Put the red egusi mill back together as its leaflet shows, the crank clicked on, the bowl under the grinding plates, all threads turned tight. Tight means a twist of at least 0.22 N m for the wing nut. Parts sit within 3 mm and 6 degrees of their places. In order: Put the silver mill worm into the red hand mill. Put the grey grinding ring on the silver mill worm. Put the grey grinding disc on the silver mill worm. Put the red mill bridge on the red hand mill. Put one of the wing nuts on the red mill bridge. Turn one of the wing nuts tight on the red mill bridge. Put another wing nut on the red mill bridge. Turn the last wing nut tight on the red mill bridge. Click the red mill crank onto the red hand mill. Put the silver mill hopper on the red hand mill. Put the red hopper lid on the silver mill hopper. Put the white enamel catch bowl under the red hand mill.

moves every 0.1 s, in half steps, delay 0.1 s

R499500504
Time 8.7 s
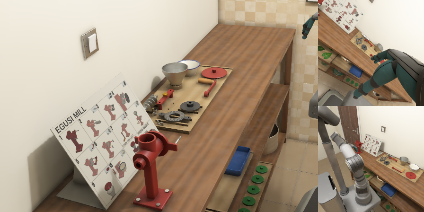C528 R619629589500600500417500556081t513490603i518589604m503590605e685597641

R496502511t500506501i500494501m500494500
R492506522t500511501i500489501m500488500
R483514545t500511501i500488501m500488500
R472522569t500505500i500496500m500494500
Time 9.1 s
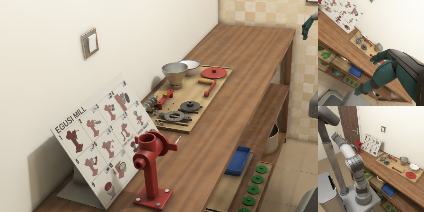C528 R619630591500600500417500556072t513497605i518581606m503582605e686597641

R460532596t500504500i500496500m500495500
R453540615t500504500m500498500
R448544626t500517500i500489500m500494500
R447546630501500503500t500503500i500499500m500499500
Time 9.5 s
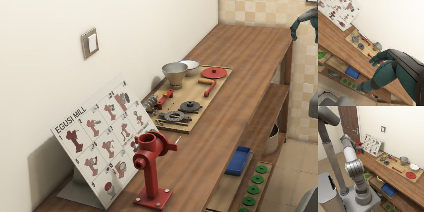C528 R611637610500600500417500556057t513505605i518574606m503575605e695599646

R446546632t501513500i500492500m500494500
R446546632t500494500i500504500m500501500e512506513
R446546632
R444548631
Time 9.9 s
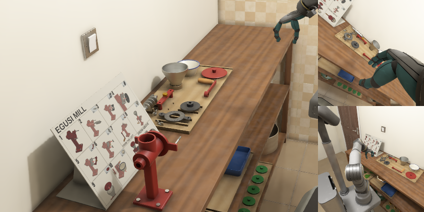C528 R601645632500600500417500556052t513508605i518572606m503573605e698601649

R444548631
R444546631
R446546633
R446546633503500503500
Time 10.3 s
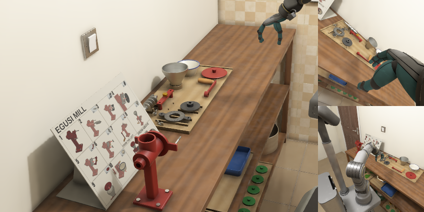C528 R592654655500600500417500556057t513505605i518574606m503575605e693599647

R444546631
R444546631
R444548631
R444548633
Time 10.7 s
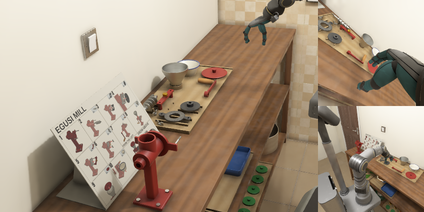C528 R582662677499600500417499556057t513505605i518574606m503575605e680597646

R444546633
R444544633503502503500
R444546633
R444548633
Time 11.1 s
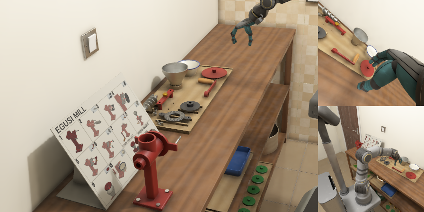C528 R573670700499600501417498556057t513505605i518574606m503575605e658599645

R442548632
R443548630
R446546621500498504500
R452542610
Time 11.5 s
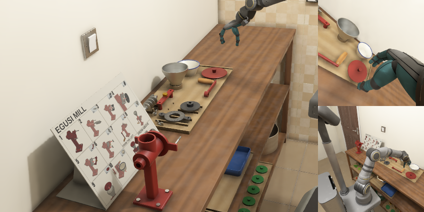C528 R564677720499600502418498557057t513505605i518574606m503575605e643606653

R461534586
R470524562501500503500
R481516533
R490508515
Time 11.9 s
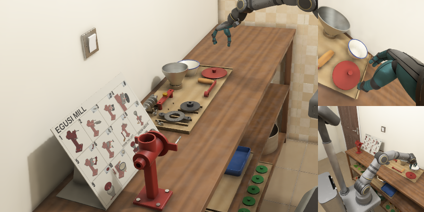C528 R558683736498600502417497556057t513505605i518574606m503575605e633619666

hold
hold
hold
B501503501
B503511503
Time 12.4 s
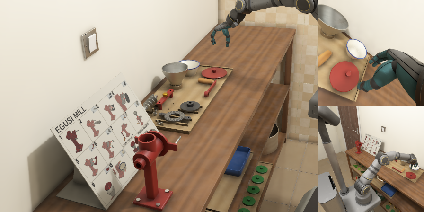C528 R557684736497600502417496556057t513505605i518574606m503575605e632619666

B506522507
B510534511
B513544514
B515553516
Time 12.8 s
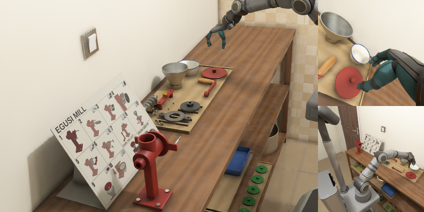C528 R547684727497600502416496554057t513505605i518574606m503575605e622619657

B516560518
B518565520
B519568521
B519569521
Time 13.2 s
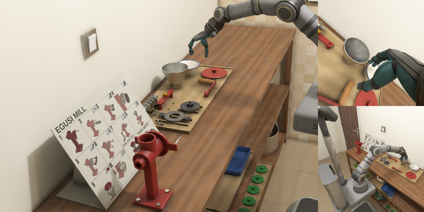C528 R523684702497600502413496550057t513505605i518574606m503575605e601619636

B518568521
R502498501 B518565520
B516559519
B515552516
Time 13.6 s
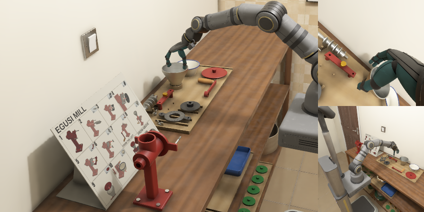C528 R498684674497600502411496545057t513505605i518574606m503575605e580619613

B512543513
B510533510
B506522507
hold
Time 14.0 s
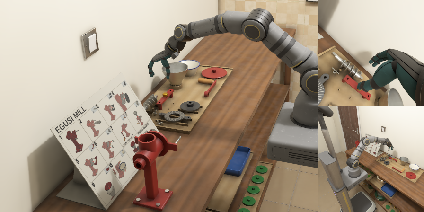C528 R484684656497600502409496542057t513505605i518574606m503575605e570619600

hold
hold
hold
hold
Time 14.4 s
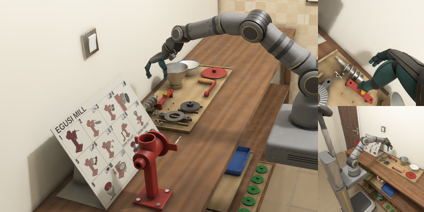C528 R483684656497600502409496541057t513505605i518574606m503575605e569619599

R495508502
R489520507
R475540510
R464556510499500497500
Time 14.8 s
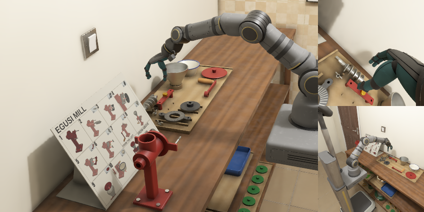C528 R482686656497600502409496541057t513505605i518574606m503575605e567622600

R457574512
R457584512
R464586510
R474580507
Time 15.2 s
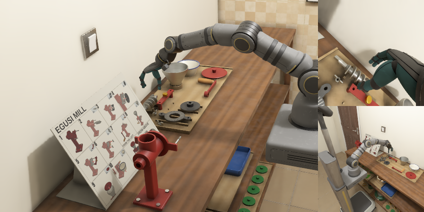C528 R475699658498600501409498542057t513505605i518574606m503575605e561634605

R485570505
R495560502
R499546502
R502534501
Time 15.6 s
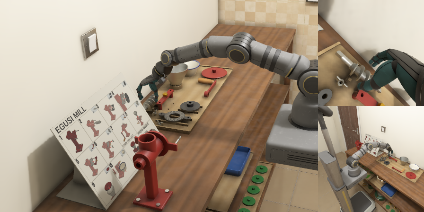C528 R472710658498600501409498542057t513505605i518574606m503575605e559641606

R499522502
R500514500
hold
hold
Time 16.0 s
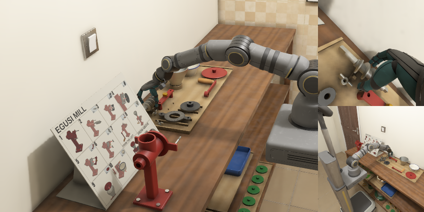C528 R472715659498600501409498541057t513505605i518574606m503575605e558643607

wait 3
R502500505
R505500508
R510500514
R510498519
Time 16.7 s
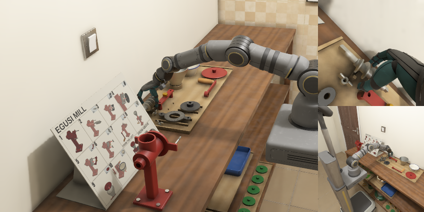C528 R472716659498600501409498541057t513505605i518574606m503575605e559643608

R513498522
R512498524
R514498525
R514498525
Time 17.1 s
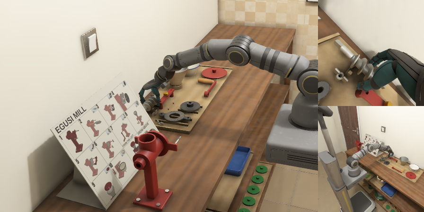C528 R474715663498600501409498542057t514505605i518574606m503575605e560643610

R512500519t499499500
R509500516t499499499
hold
Rt498499499
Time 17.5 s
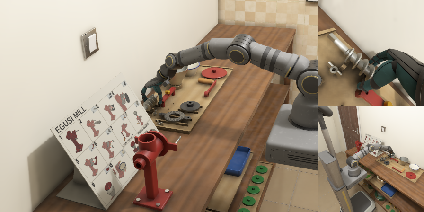C528 R476715666498600501409498542058t513504605i518574606m503575605e560644612

R498498499
R495498496
R493498495
hold
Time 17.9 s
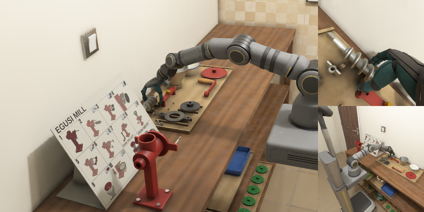C528 R476715666498600501409498542059t512503604i518574606m503575605e560644612

Rt501501501
hold
hold
Rt500505500i500497500m500495500
Rt500504500
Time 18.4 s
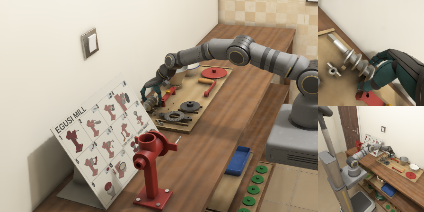C528 R475715666498600501409498541057t513505605i518574606m503574605e560644612

Ri500497500m500495500
Rt500504500i500497500m500495500
Rt500504500i500496500m500495500
Rm500495500
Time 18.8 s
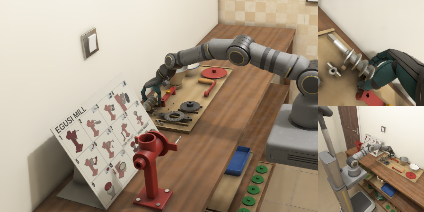C528 R475715666498600501409498541047t513510605i518570606m504567605e560644612

Rt500504500i500496500m500495500
Rt500504500i500495500m500499500
Rt500504500i500495500
Rt500504500i500495500
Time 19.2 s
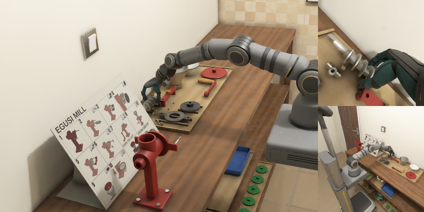C528 R475715666498600501409497541040t513513605i518566606m504567606e560644612

Rt500504500i500499500
Rt500507499i500495499m500497499
Rt502520495i500485497m500491498
Rt503533488i499476493m500486496
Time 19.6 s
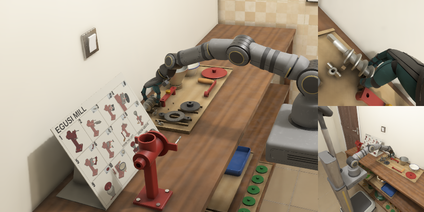C528 R475715666498600501409498541038t513515605i518565606m503567606e560644612

Rt504535486i499475492m500485495
Rt504536486i499474491m500483495
Rt504535486
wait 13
R502496501
R502490501
R504474500
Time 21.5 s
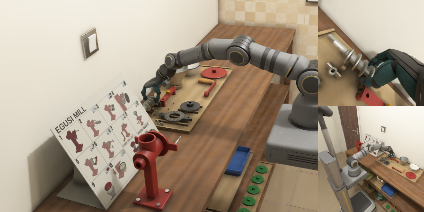C528 R475715666498600501409498541035t513517604i518563605m503567606e560644612

R508452496
R515426484499500502500
R525408469497500503500m501487496
R537398448496500505500
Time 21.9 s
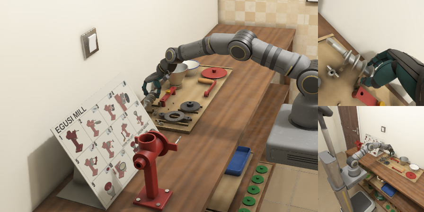C528 R477705664497600501409497541034t513517604i518563605m503564605e562635609

R548402424496500505500
R550414401496498505500
R548430383495498507500e564402426
R543442373493498506500
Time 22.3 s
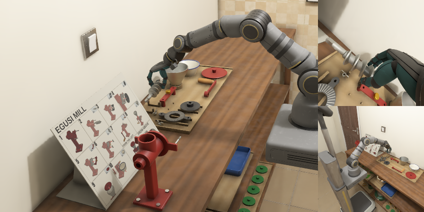C528 R485690648493600499409494541034t513517604i518563605m504564605e573615598

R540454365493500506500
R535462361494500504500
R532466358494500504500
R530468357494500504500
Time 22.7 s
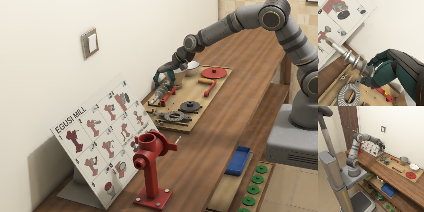C528 R491683624489599496409492541034t513517604i518563605m504564605e584604586

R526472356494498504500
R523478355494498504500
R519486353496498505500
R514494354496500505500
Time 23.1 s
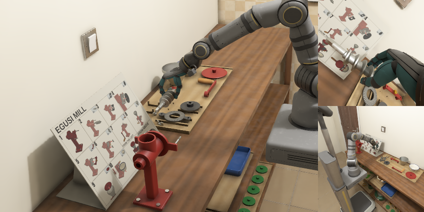C528 R496679598486599493409490541034t513517604i518563605m504564605e595600576

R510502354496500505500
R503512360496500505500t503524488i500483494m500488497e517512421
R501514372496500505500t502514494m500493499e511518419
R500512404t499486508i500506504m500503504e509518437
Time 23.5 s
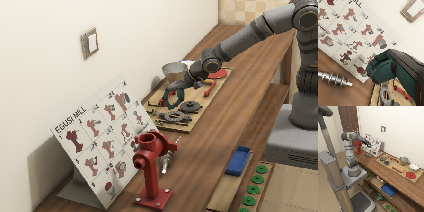C528 R497680574483598491410488541000t513544596i520545602m504548601e599601563

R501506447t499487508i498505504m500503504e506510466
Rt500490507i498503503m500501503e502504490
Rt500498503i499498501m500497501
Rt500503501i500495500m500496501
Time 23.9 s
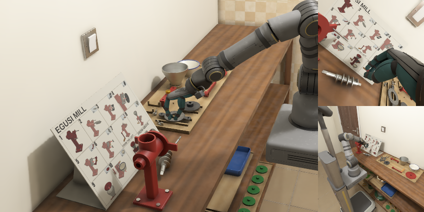C528 R497681567483598491410488541004t512533604i518549605m504550605e599603559

Rt500502500i500498500m500499500
R497508503503498499500t500490500i500507500m500506500
R493520506503494497500t500484500i500514500m500512500
R486546510508486496500t500479500i500518500m500517500
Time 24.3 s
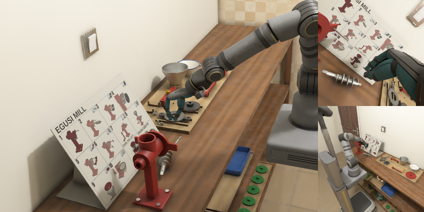C528 R497682567483598491409488541007t512531605i518550605m504551605e599603559

R477568515511476493500t500480500i500519500m500518500
R472586517515472493500t500483500i500516500m500516500
R470590518515470493500
R475580514513474494500
